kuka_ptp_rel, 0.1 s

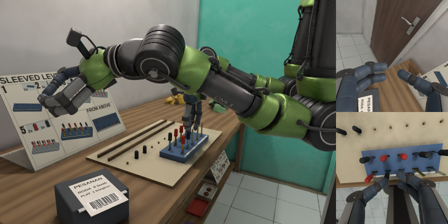R joints -30 -3 115 35 -88 126, 387 30 105, 1 2 -100, 0 -100 -2, 18, tips 0 -17 143, 12 18 146, -12 19 146. L joints 36 -12 128 44 -48 86, 507 475 262, 65 57 -51, 75 -58 32, 20, tips 0 19 130, 12 -18 131, -12 -18 130. Torso joints 647. Base. Camera 109 739 364, 44 -86 -27, -88 -47 4

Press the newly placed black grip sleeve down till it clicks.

R: PTP_REL {A1 0.02, A2 0.17, A3 0.86, A4 -0.01, A5 -0.87, A6 0.55}
R: GRIP(24.2)
R: SET_thumb({thumb_x 0.0, thumb_y -1.1, thumb_z 0.3})
L: GRIP(19.7)
